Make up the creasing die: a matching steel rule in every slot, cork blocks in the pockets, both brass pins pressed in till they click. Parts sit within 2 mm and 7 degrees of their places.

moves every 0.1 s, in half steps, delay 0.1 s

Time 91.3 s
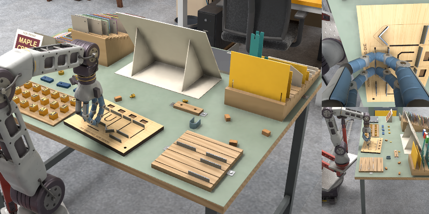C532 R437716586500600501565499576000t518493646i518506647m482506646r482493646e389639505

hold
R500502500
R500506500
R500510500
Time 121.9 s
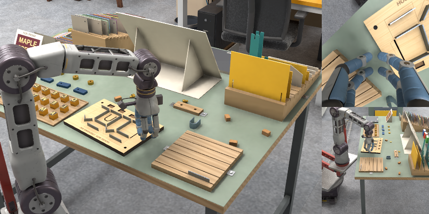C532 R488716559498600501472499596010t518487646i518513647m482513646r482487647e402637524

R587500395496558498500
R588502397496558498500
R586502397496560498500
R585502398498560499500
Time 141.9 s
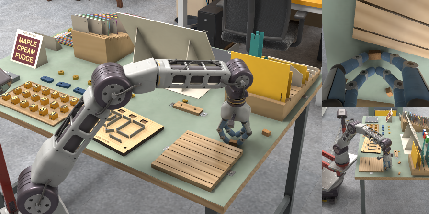C532 R558724565504599513404500529025t518479647i518519647m482507647r482493647e463658537

Rt500509497i500486495m500489493r500511493
Rt500510496m500488493r500512493
Rt500510497i500487495
R500490500r500511495
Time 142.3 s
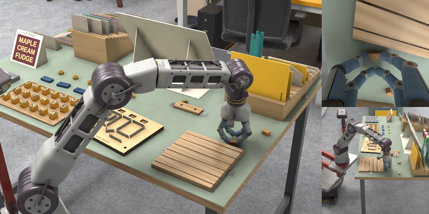C532 R558724565504599513404500529021t518480646i518517646m482505645r482494645e463658537

R500480500m500489495
R500470500
R500468500
R500478500
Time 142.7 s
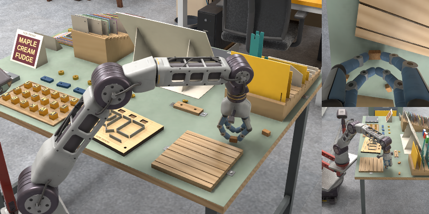C532 R558719565504599513404500529021t518480646i518518646m482505645r482494645e463658537

hold
hold
hold
R485488508500502500500
R464476517500506500500
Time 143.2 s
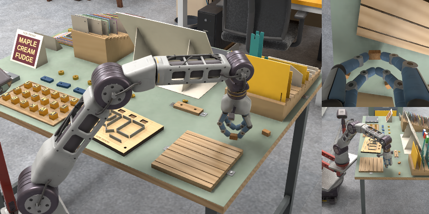C532 R558717565504599513404500529021t518480646i518518646m482505645r482494645e463658537

R428478531498512499500
R400492546497518501500
R382496554498520499500
R376500556500522500500
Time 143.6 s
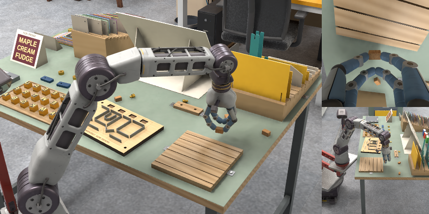C532 R543714571505599512407500537021t518480646i518518646m482505645r482494645e450650538

R374498556500522500500
R376500556499520502500
R376498556500520500500
R377500554502520501500
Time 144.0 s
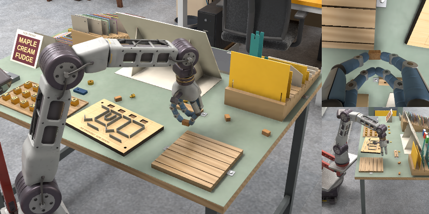C532 R517714583507599511414501551021t518480646i518518646m482505645r482494645e428641536

R380498553502520501500
R388502551502518501500
R415514538502512501500
R449524522502508501500
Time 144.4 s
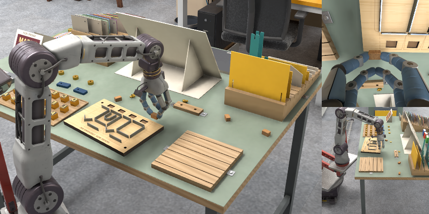C532 R491714594510599510422501563021t518480646i518518646m482505645r482494645e411637532

R476518510
hold
hold
R503500499
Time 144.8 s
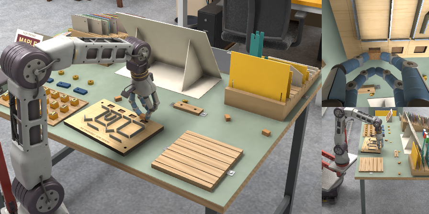C532 R484717597510599511425500566021t518480646i518518646m482505645r482494645e408637530

hold
hold
hold
R500506500501500498500
R499510502499500497500
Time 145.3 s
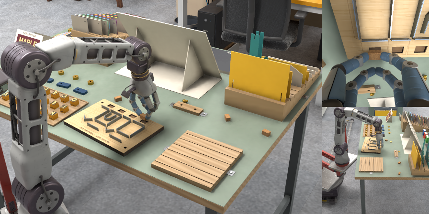C532 R484717597510599511425500566021t518480646i518518646m482505645r482494645e408637530

R499512502499500497500
R500512500
R500512500
R500512500
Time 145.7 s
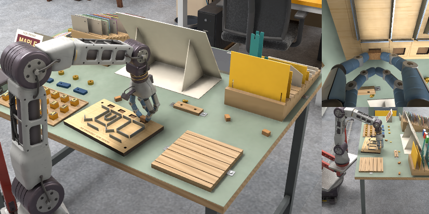C532 R484720597511599511425501566021t518480646i518518646m482505645r482494645e408637530

R500508500
R500498500
hold
hold
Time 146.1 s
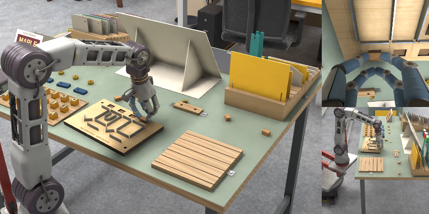C532 R484721597511599511425501566021t518480646i518517646m482505645r482494645e408637530

hold
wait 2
R500496500
R500492500
R500488500
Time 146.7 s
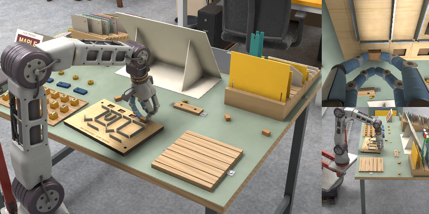C532 R484720597511599511425501566021t518480646i518517646m482505645r482494645e408637530

R500490500
R500494500
Ri500488497
hold
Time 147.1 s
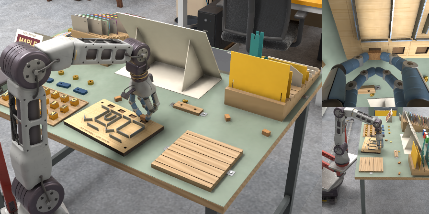C532 R484718597511599511425501566021t518480646i518517646m482505645r482494645e408637530

hold
R500502500497500501500
R502506501494500503500
R501510503493500505500
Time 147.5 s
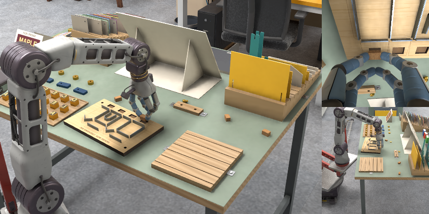C532 R484718597511599510425502566021t518481646i518518647m482505645r482494645e408637530

R501512503495500504500
R500512500
R500512500
R500508500
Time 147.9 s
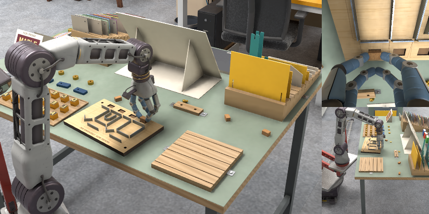C532 R484721598508599507425502566021t518481646i518518647m482505645r482494645e411637532

hold
R500500500
hold
hold
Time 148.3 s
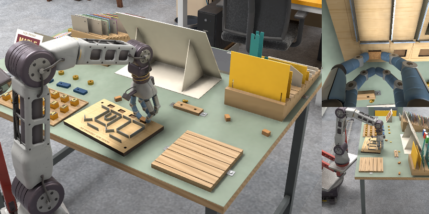C532 R484722598508599507425502566021t518481646i518518647m482505645r482494645e411637533

hold
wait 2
R500502500t500507497i500489496m500491496r500509496
Rt500503499i500496499m500496499r500504499
Rt500499500i500501500m500501500r500499500
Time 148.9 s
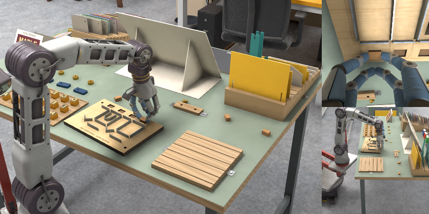C532 R484722598508599507425502566021t518481646i518518647m482505645r482494645e411637533

R502502501
Rt500499500i500501500
Rt500499500i500501500m500501500r500499500
Rt500497500i500503500m500502500r500498500
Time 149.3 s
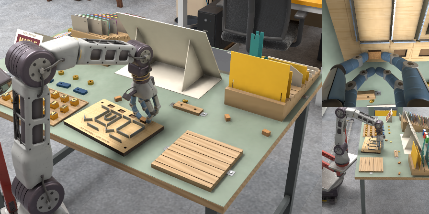C532 R484722598508599507425502566025t518479647i518519647m482507646r482492646e411637533

R500498500t500494500i500507500m500508500r500492500
R500494500t500492500i500510500m500514501r500486501
R500486500t500495500i500507500m500516501r500485501
R500480500t500499500i500502500
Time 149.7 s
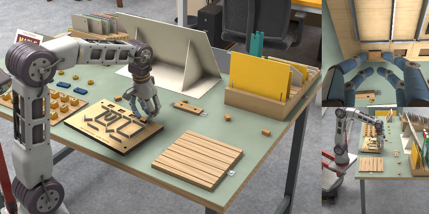C532 R484721598508599507425502566036t518473647i518525647m482513646r482486646e411637533

R498476504500498500500t500502500i500498500m500507500r500494500
R490480515499488502500t500503500r500497500
R476484535499474502500
R453492565501448503500
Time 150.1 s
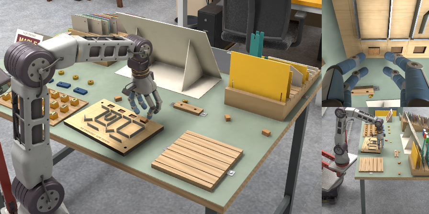C532 R483717599508599507422502563038t518473647i518526647m482525647r482475647e410637532

R432498595503424504500t500501500
R423502613504412502500
R421502616504408502500
R420500614505410503500
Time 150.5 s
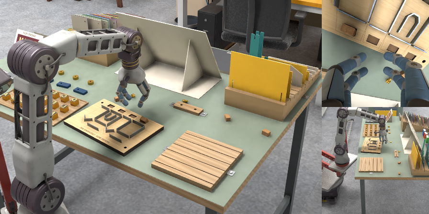C532 R470716617502599510402500518035t518474647i518526647m482525647r482475647e412638538

R426502607505416503500
R444512581505436503500
R466524550504460502500
R484518521504482502500
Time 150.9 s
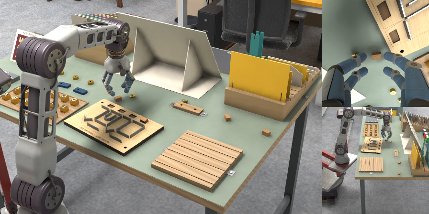C532 R455717639495599511408500460035t518475647i518526647m482525647r482475647e414641550

R496506507502494501500
hold
hold
hold
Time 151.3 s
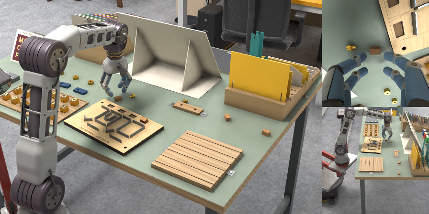C532 R453719642493599512412500452035t518475647i518526647m482525647r482475647e415641552

R501508498500502500500
R501516498500504500500
R501520498
R500520500t500502500i500498500m500498500r500502500
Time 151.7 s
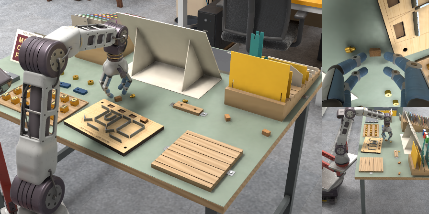C532 R453721641493599512411500454035t518475647i518526647m482525647r482475647e415641552

R500516500t500505500i500495500m500495500r500505500
R500512500t500505500i500495500
Rt500505500i500495500m500495500r500505500
Rt500505500i500495500m500495500r500505500
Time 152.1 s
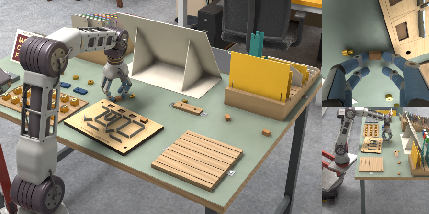C532 R453724641493599512411500454026t518479647i518521647m482521647r482479647e415642552

Rt500505500i500495500m500495500r500505500
Rt500500499i500499500m500495500r500505500
Rt500499499m500495500r500505500
Rm500495500r500505500
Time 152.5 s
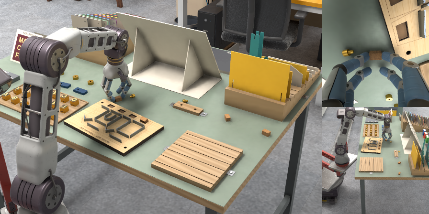C532 R453724641493599512411500454024t518481647i518520648m482516647r482484647e415642552

Rm500495500r500505500
Rm500495500r500505500
Rt500499500m500495500r500505500
Rm500495500r500505500
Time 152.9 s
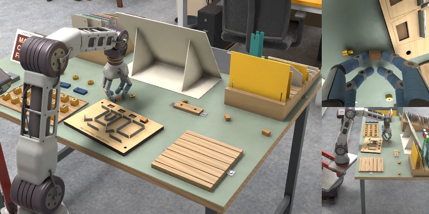C532 R453724641493599512411500454025t518480646i518520647m482510647r482490647e415642552

Rm500495500r500506500
Rt500503499i500494498m500496498r500504498
Rt500507498i500489496m500492495r500508495
Rt500511497i500484494m500487493r500512493
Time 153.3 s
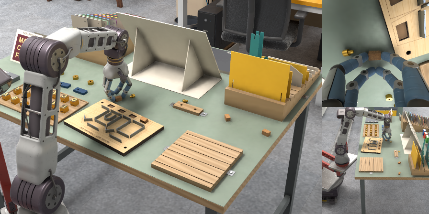C532 R453724641493599512411500454024t518479646i518519647m482507647r482494647e415642552

Ri500486495
R500498500
R500490500m500489495
R500480500
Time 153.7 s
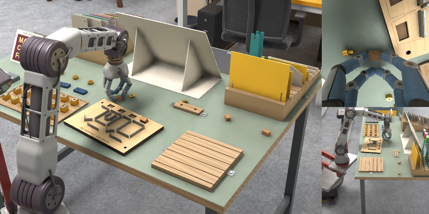C532 R453724641493599512411500454021t518481646i518518646m482506645r482494645e415642552

R500472500
R498470499
R500478500
hold
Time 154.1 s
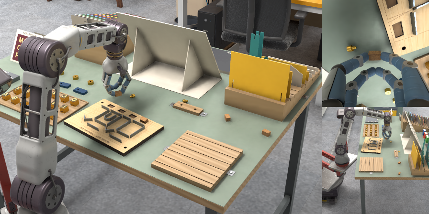C532 R453718641493599512411500454021t518481646i518518646m482506645r482494645e414641551

hold
hold
R507488488500512500500
R515476472501528498500
R530480446499552497500
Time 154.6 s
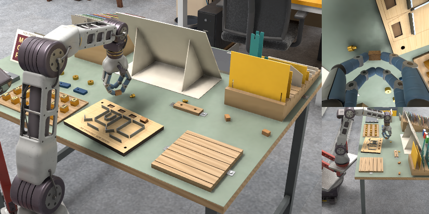C532 R453717641494599512410500457021t518481646i518518646m482506645r482494645e414641550

R541494424496574498500
R551498411499588497500
R552498408499590497500
R550500409499588497500
